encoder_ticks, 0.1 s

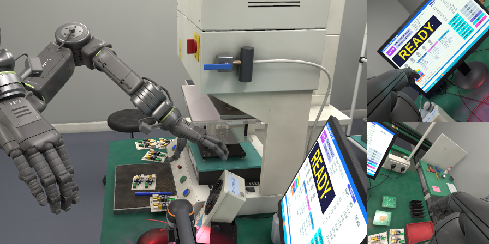R joints 150 9 -116 92 114 -69 73, 475 36 497, 0 0 -100, 100 0 0, 81, tips 13 -10 103, 18 89 104, 3 90 105, -11 90 102, -24 88 86. L joints 37 124 -52 125 63 -33 60, 393 510 299, 17 9 -98, -92 -36 -19, 81, tips 13 32 89, 17 -110 89, 3 -110 91, -11 -111 88, -26 -104 71. Torso joints 725. Camera 871 -206 761, -55 75 -38, 81 59 0
3755,2155,728,3094,3341,1264,2876,81,13,-10,103,18,89,104,3,90,105,-11,90,102,-24,88,86,2471,3453,1461,3472,2759,1676,2725,81,13,32,89,17,-110,89,3,-110,91,-11,-111,88,-26,-104,71,725

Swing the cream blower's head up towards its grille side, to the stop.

3755,2155,728,3094,3341,1264,2875,81,13,-10,103,18,89,104,3,90,105,-11,90,102,-24,88,86,2520,3375,1337,3389,2558,1687,2857,81,13,32,89,17,-110,89,3,-110,91,-11,-111,88,-26,-105,70,725
